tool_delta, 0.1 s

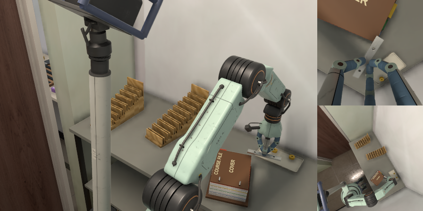R 434 832 1001, 0 100 -1, 41 1 91, 6, tips 0 -20 145, 6 2 145, -5 2 145. Base. Camera 949, 0 53 85, 100 0 0

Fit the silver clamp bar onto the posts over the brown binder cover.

R529447485503500496496t500508496i487494492m512494492 B500500500
